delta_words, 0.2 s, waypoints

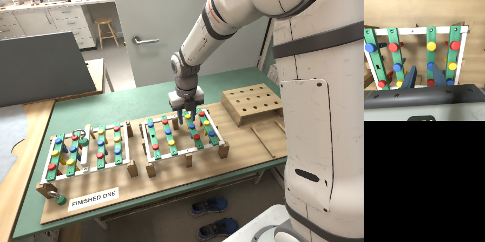R 2 488 502, 0 100 0, 95 0 32, 36. Base. Camera 632, -2 70 71, 100 3 0

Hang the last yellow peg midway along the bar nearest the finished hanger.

R left 58 down 1 away 4 tipaway 2 cw 3 B500500500
